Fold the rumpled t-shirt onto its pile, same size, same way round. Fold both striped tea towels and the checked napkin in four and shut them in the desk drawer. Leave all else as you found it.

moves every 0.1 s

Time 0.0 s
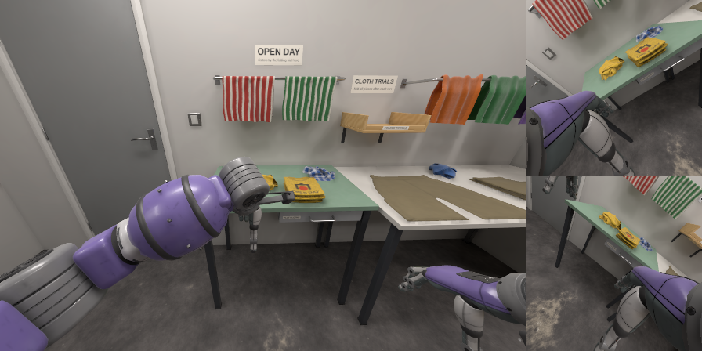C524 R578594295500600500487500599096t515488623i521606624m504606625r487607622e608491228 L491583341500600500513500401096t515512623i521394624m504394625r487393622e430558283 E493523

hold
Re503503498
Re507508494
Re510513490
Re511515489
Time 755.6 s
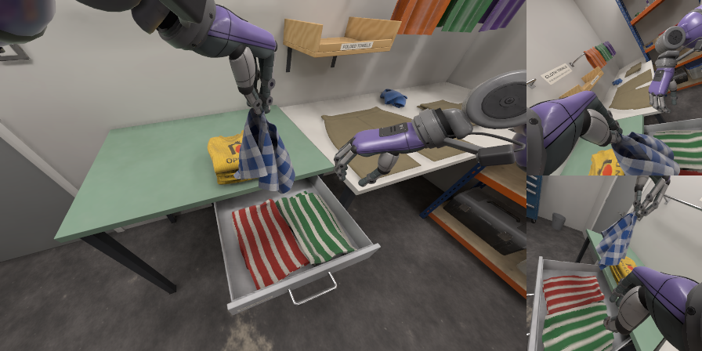C545 R549570314492600504410491542027t515526624i521568625m504568625r488569621e620537247 L498531319516597518435524428000t514459625i522450625m505450626r487453621e403499272 E500545

B497521510
B496525512
B495529514
B495532516
B495534517
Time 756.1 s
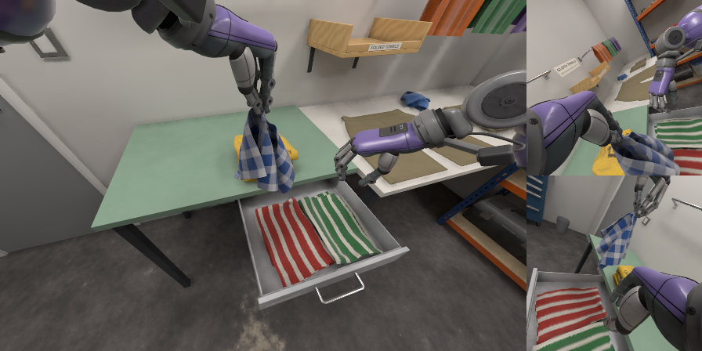C545 R549570314492600504410491542027t515526624i521568625m504568625r488569621e620537247 L498531319517597518435525428000t514459625i522450625m505450626r487453621e402499271 E500545

B494536518
B494538518
B494538518
B494537518
B494535517
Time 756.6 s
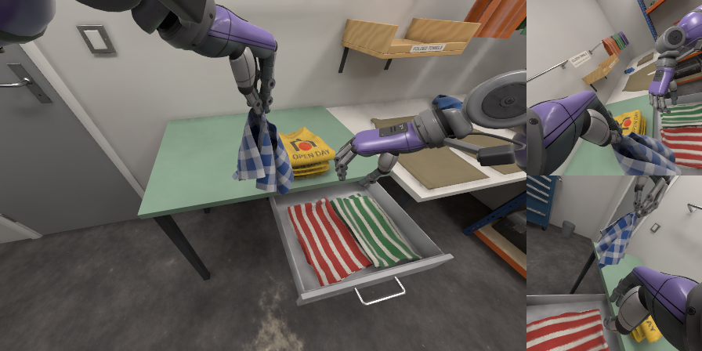C545 R549570314492600504410491542027t515526624i521568625m504568625r488569621e622537247 L498531319517597518435525428000t514460625i522450625m505450625r487453621e404499272 E500545

B495532516
B495529515
B496526513
B497522511
B498518509
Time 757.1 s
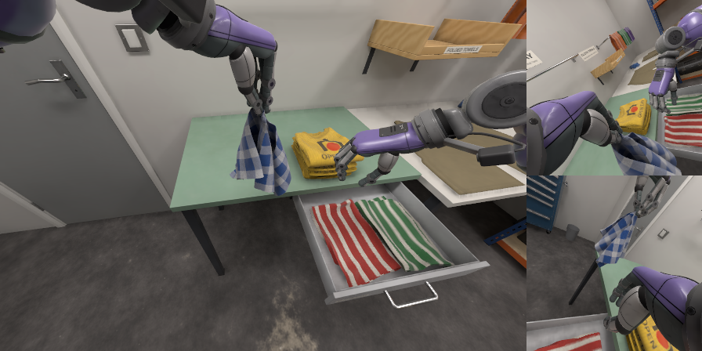C545 R549570314492600504410491542027t515526624i521568625m504568625r488569621e621537247 L498531319517597518435525429000t514460625i522450625m505450625r487453621e403499272 E500545

B498512506
B499506503
B502502502
B512503504
B525506507
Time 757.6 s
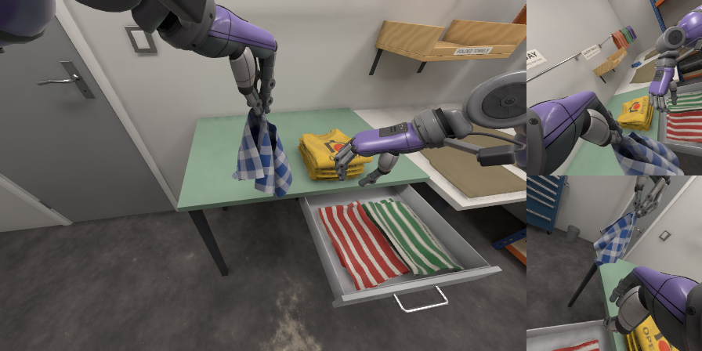C545 R549570315492600504410491542027t515526624i521568625m504568625r488569621e620537247 L498531319516597519435525429000t514460625i522450625m505450625r487453621e402499271 E500545

B539510512
L498502504499500500500 B550513515
B558515518
B561515519
B559515518
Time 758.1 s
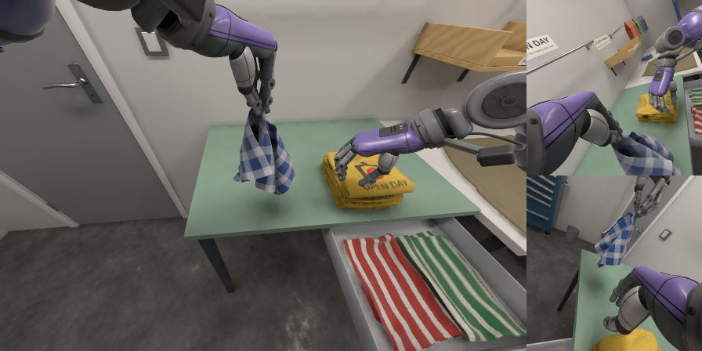C545 R549570314492600504410491542027t515526624i521568625m504568625r488569621e621537243 L498531319516597518435524428000t514460625i522450625m505450625r487453621e403499268 E500545

B554514516
L500499498 B547512514
B535509511
B522505507
hold
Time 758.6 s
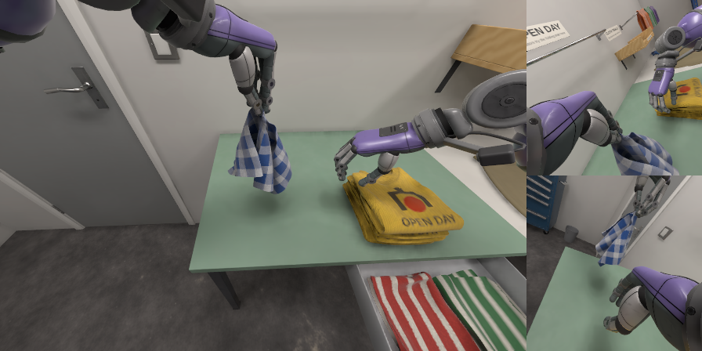C546 R549570314492600504410492542027t515526624i521568625m504568625r488569621e620537246 L498532319517597517434524428000t514460625i522450625m505450625r487453621e402499270 E500545

hold
hold
hold
hold
hold
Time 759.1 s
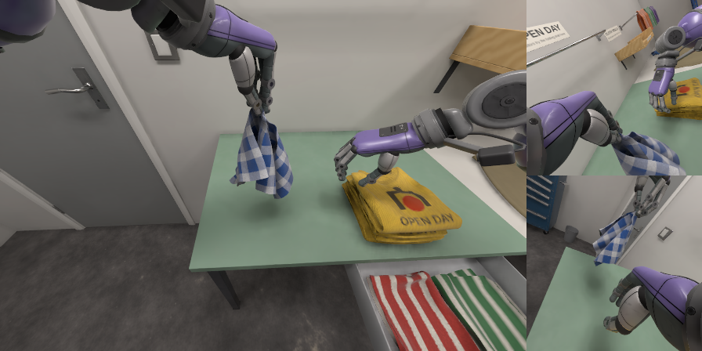C545 R549570314492600504410491542027t515526624i521568625m504568625r488569621e620537247 L498531319516597518435524428000t514460625i522450625m505450625r487453621e402499271 E500545

hold
hold
hold
hold
hold
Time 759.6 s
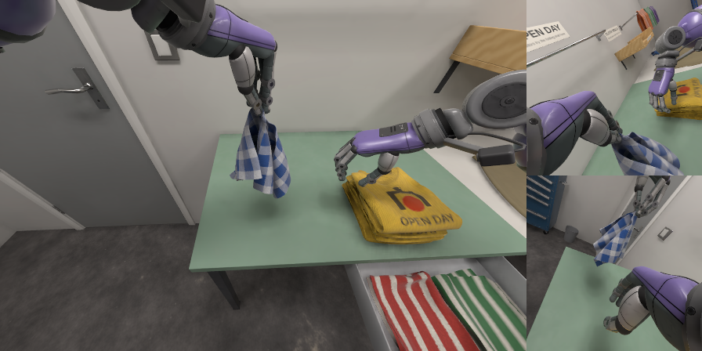C545 R549570314492600504410491542027t515526624i521568625m504568625r488569621e620537247 L498531319516597518435524428000t514460625i522450625m505450625r487453621e402499271 E500545

hold
hold
hold
hold
hold
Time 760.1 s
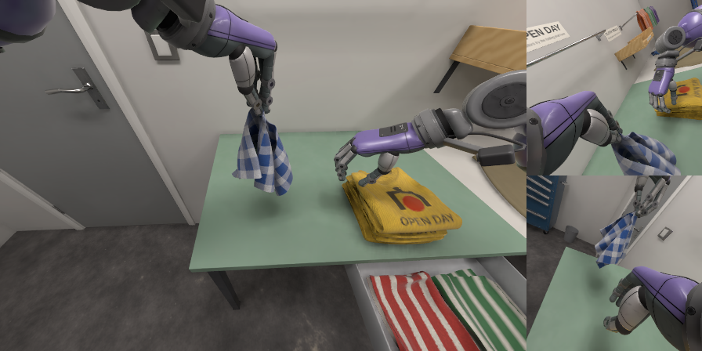C545 R549570314492600504410491542027t515526624i521568625m504568625r488569621e620537247 L498531319516597518435524428000t514460625i522450625m505450625r487453621e402499271 E500545

hold
hold
hold
hold
hold
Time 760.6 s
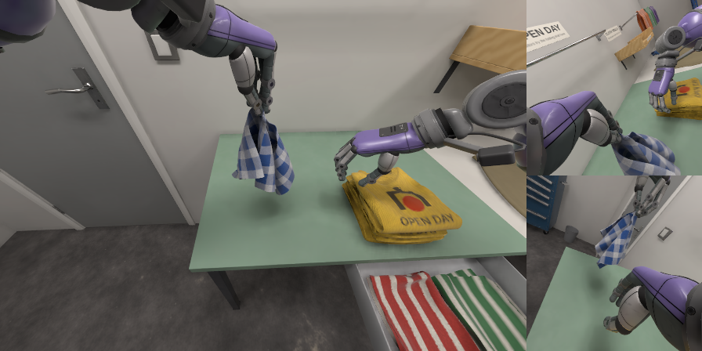C545 R549570314492600504410491542027t515526624i521568625m504568625r488569621e620537247 L498531319516597518435524428000t514460625i522450625m505450625r487453621e402499271 E500545

hold
hold
hold
hold
hold
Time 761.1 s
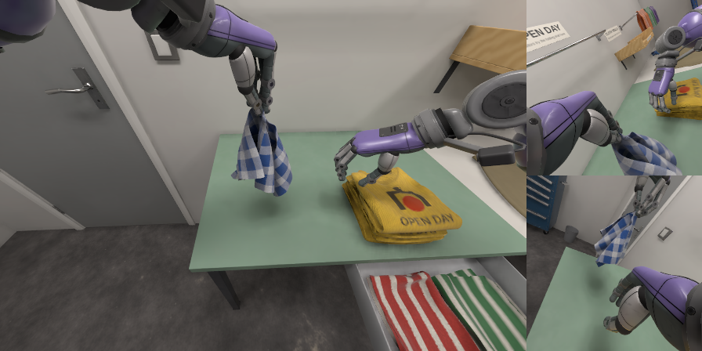C545 R549570314492600504410491542027t515526624i521568625m504568625r488569621e620537247 L498531319516597518435524428000t514460625i522450625m505450625r487453621e402499271 E500545

hold
hold
hold
hold
hold
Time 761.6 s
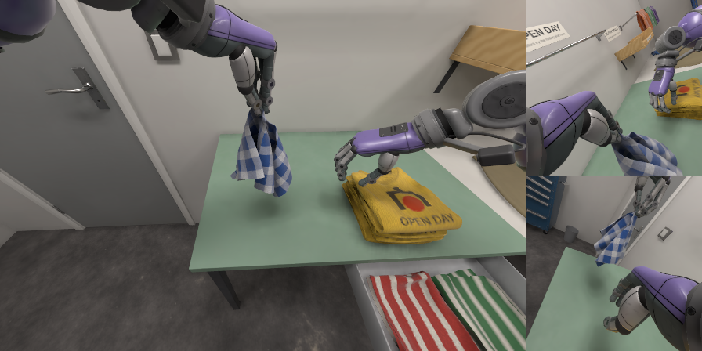C545 R549570314492600504410491542027t515526624i521568625m504568625r488569621e620537247 L498531319516597518435524428000t514460625i522450625m505450625r487453621e402499271 E500545

hold
R494496503499501502500t500498500i500502500m500502500r500502500 L497496502500498500500
R487492506498503505500 L493491504500495500500e500501500
R478487509496504508500 L489485507500493500500e498503500
R472484511495505511500 L486481508500491500500e499500499
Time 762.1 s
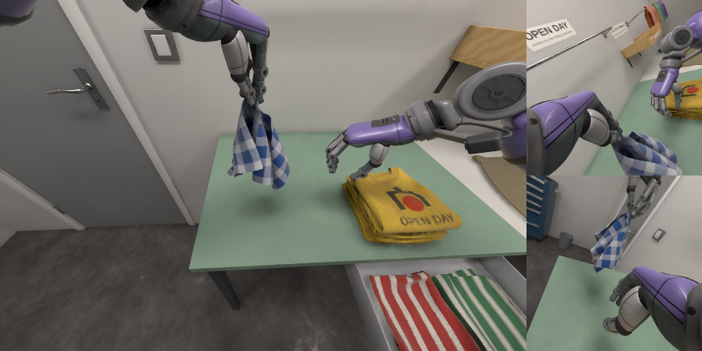C545 R542566317484599500413486547031t515524624i521570625m504570625r488570621e618538251 L495527321515597519440524424000t514460625i522450625m505450625r487453621e401499271 E500545

R470482513494506512500 L485479509500490500500e499498498
R470481513494506512500 L485478509500489500500e501497499
R470482512495506513500 L486480509500489500500e502497500
R469482512494506513500 L485479510500489500500e503497501
R470483513494507514500 L485479509500489500500e503497501
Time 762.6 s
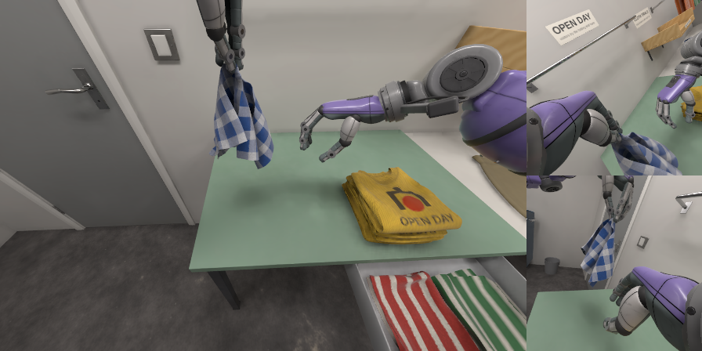C545 R525556323461592492424473558031t515524624i521570625m504570625r488571621e612540262 L486516326511597521457524413000t514460625i522450625m505450625r487453621e402498271 E500545

R471484513494507514500 L486480509500488500500e504495501
R473485511494507514500 L487481508501488501500e506495502
R474486510494507514500 L488481508501488501500e507497504
R477488510494507514500 L488483508500488500500e507495503
R479489509493507514500 L489484507500488500500e508495504
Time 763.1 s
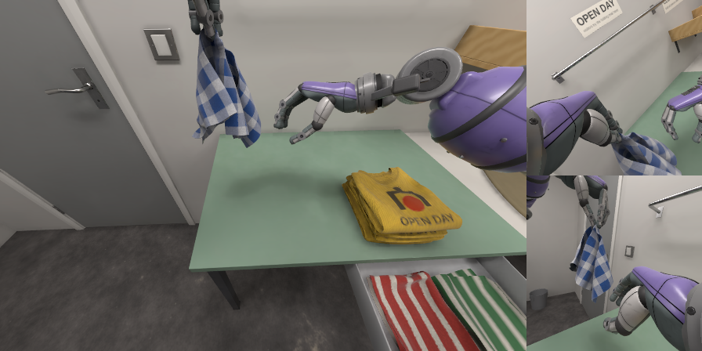C545 R510548329438578489440463571031t515524624i521570625m504570625r488571621e607542268 L479506330506597523477524406000t514459625i522450625m505450625r487453621e405496272 E500545

R482492508493507514500 L490486506500488500500e509497506
R484495506494507514500 L492488505500488500500
R487497505494507514500 L494490505500489500500
R490499504494507514500 L494492504500490501500
R493501503494506514500 L495493503500493501500
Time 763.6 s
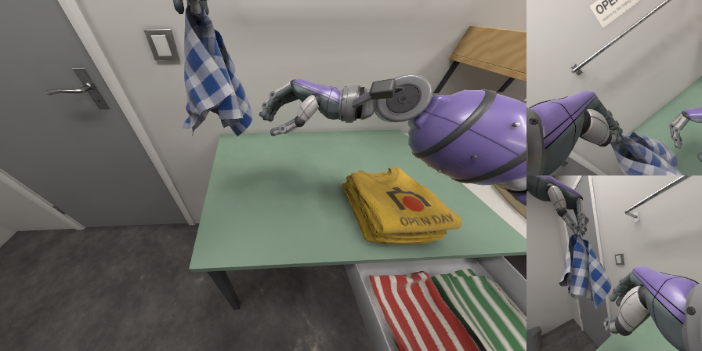C545 R503546332421560489458459581031t515524624i521570625m504570625r488571621e604547269 L475501333502597524494524403000t514459625i522450625m505450625r487453621e409493274 E500545

R494502502493506514500 L496493503500495500500
R494502502493507514500 L496494503500497500500
R494502502493507514500 L496494503501498500500
R494502502494507514500 L496495502501498500500
R494503502494507513500 L496495502500497500500
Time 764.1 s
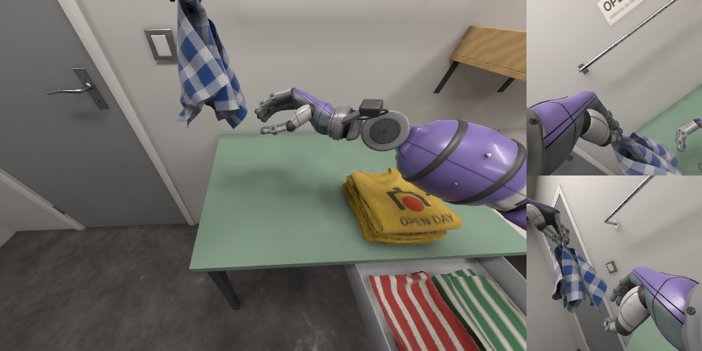C545 R499546334406535494480462590031t515524624i521570625m504570625r488571621e605552267 L473497334500597524500524403000t514459625i522450625m505450625r487453621e410492273 E500545

R495503502494507513500 L497495502
R495502500494505512500 L497496502500498500500
R497501500495504509500e492531494 L498497502
hold
hold
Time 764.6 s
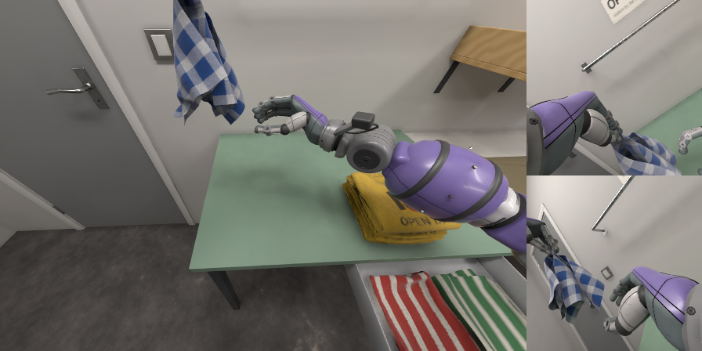C545 R497546334402521499492467594031t515524624i521570625m504570625r488571621e603559266 L472496335500597524503524403000t514459625i522450625m505450625r487453621e411491273 E500545

hold
hold
hold
hold
hold
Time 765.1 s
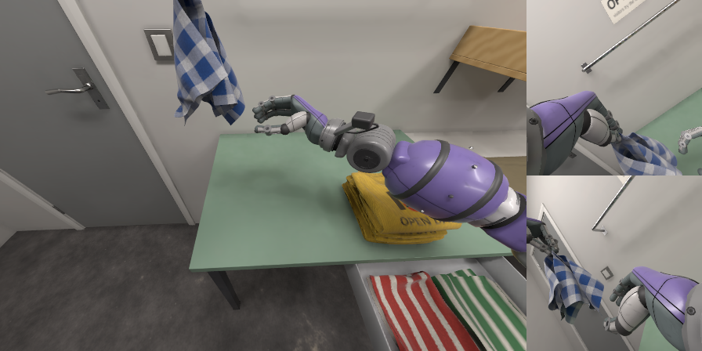C545 R497546334402521499492467594031t515524624i521570625m504570625r488571621e603559266 L472496335500597524503524403000t514459625i522450625m505450625r487453621e411491273 E500545

R497501500498503506500 L498498500500498500500
R495502500495505512500 L497497501
R496504501493507514500 L497496502500498500500
R497502501493507514500 L498496502500497500500
R497502501493508514500 L498496501500497500500
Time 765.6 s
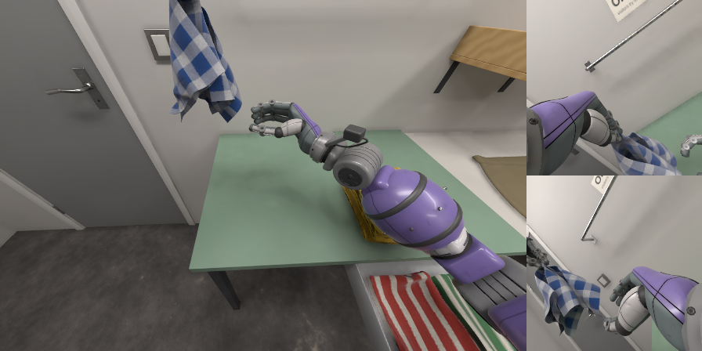C545 R495546334400500508508477597031t515524624i521570625m504570625r488571621e592579260 L471494336499597524507524403000t514459625i522450625m505450625r487453621e412490273 E500545

R497502500493507514500 L498497501500498500500
R497502500493507514500 L498498501500498500500
R497502500494507514500 L499498501500497500500
R497503499494507514500 L500498501500497500500
R498502499494507514500 L500499500500498500500
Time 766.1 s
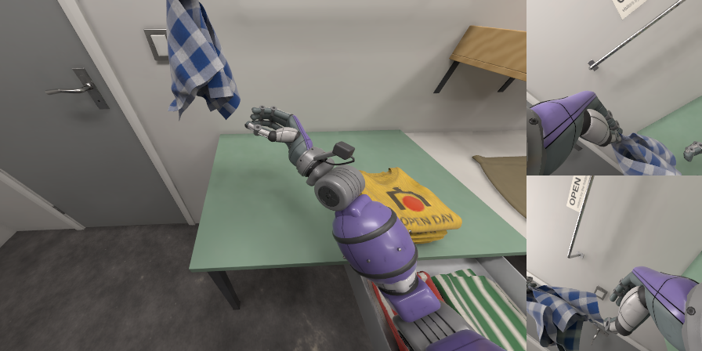C545 R494546335404479520523491597031t515524624i521570625m504570625r488571621e570598249 L470493336498597524511524404000t514459625i522450625m505450625r487453621e413489273 E500545

R498502499494506512500 L499499500500498500500
R499501499496504508500
R500500499498502504500
R500500500
hold
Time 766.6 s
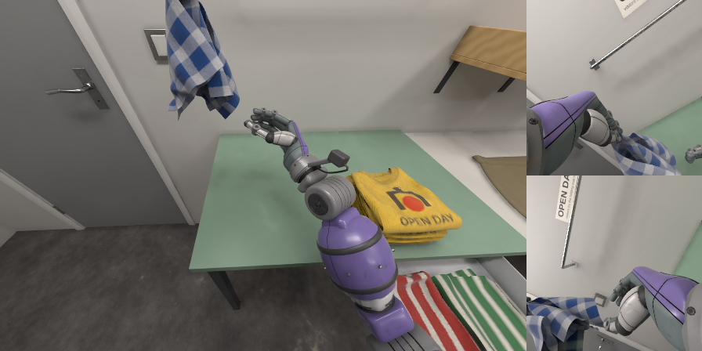C545 R494546335409469528530500596031t515524624i521570625m504570625r488571621e557604243 L470493336497597524513524404000t514459625i522450625m505450625r487453621e413488273 E500545

hold
hold
hold
hold
hold
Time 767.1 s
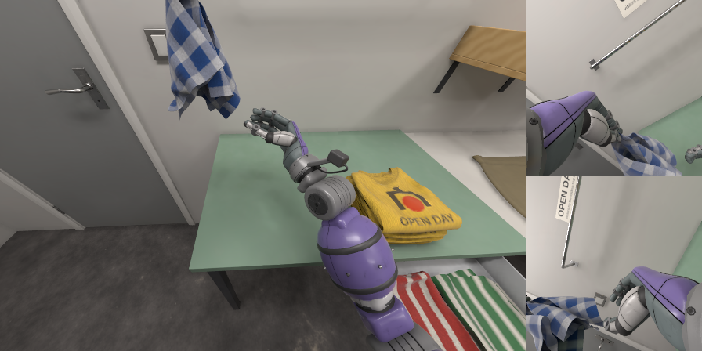C545 R494546335409469528530500596031t515524624i521570625m504570625r488571621e558604243 L470493336497597524512524404000t514459625i522450625m505450625r487453621e413488273 E500545

hold
hold
hold
hold
hold
hold
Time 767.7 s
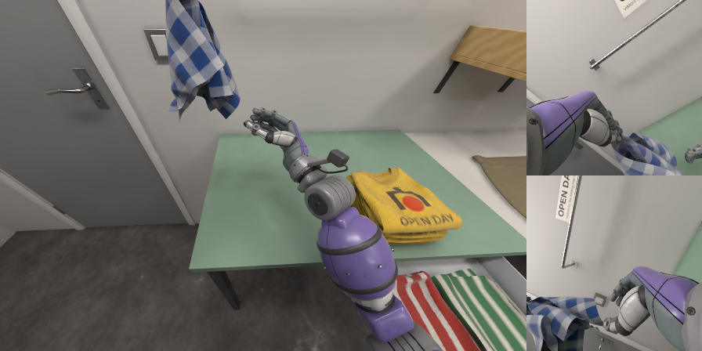C545 R494546335409469528529500596031t515524624i521570625m504570625r488571621e558604243 L470493336497597524512524404000t514459625i522450625m505450625r487453621e413488273 E500545

hold
hold
R496499500
R492498501
R487498501
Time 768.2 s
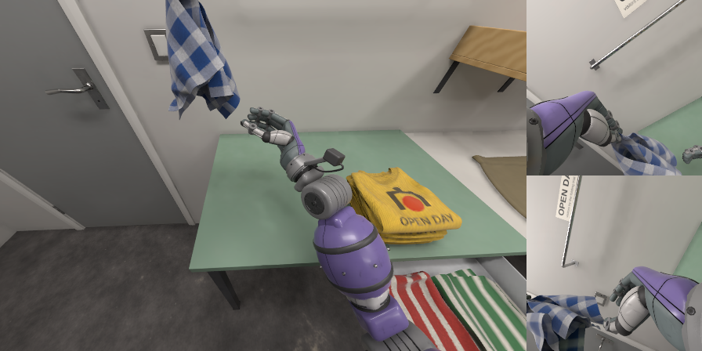C545 R492546335409469528529500596031t515524624i521570625m504570625r488571621e556604243 L470493336497597524512524404000t514459625i522450625m505450625r487453621e413488273 E500545

R485497502
R483496502
R483495503
R483495504
R484494505
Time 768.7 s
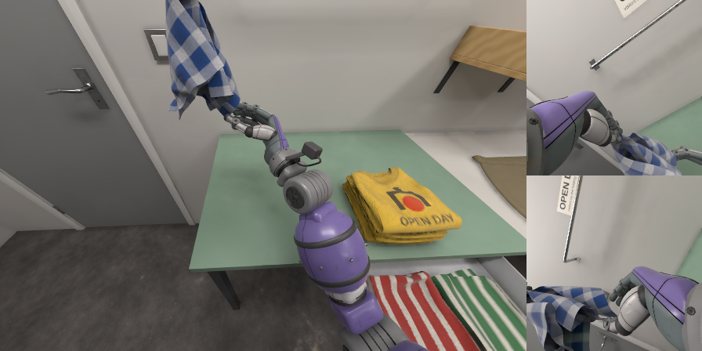C545 R483543337409469528529500596031t515524624i521570625m504570625r488571621e546604246 L470493336497597524512524404000t514459625i522450625m505450625r487453621e413488273 E500545

R487495504
R491496503
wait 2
R500500500
hold
Rt500503500i500498500m500497500r500498500
Rt500505500i500496500m500495500r500495500
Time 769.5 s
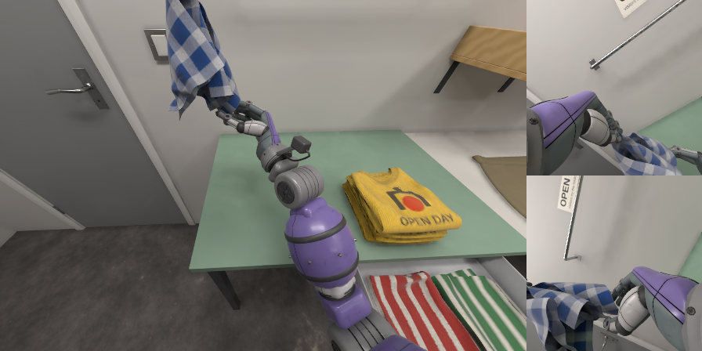C545 R480542338409469528530500596030t515524624i521570625m504569625r488570621e542603247 L470493336497597524512524404000t514459625i522450625m505450625r487453621e413488273 E500545

Rm500495500
Rt500504500i500496500m500495500r500495500
Rt500504500i500496500m500495500r500495500
Rt500504500i500496500m500495500r500495500
Rt500504500i500496500m500495500r500495500
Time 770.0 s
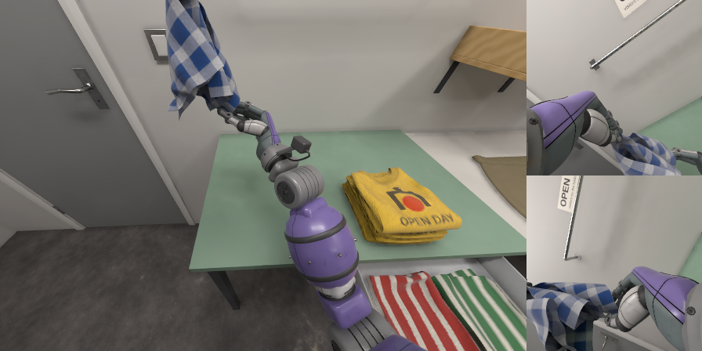C545 R480542338409469528529500596016t515531624i521563625m504561625r488562621e542603247 L470493336497597524512524404000t514459625i522450625m505450625r487453621e413488273 E500545

Rt500504500i500496500m500495500r500495500
Rt500504500i500496500m500495500r500495500
Rt500504500i500496500m500495500r500495500
Rt500504500i500496500m500495500r500495500
Rt500504500i500496500m500495500r500495500
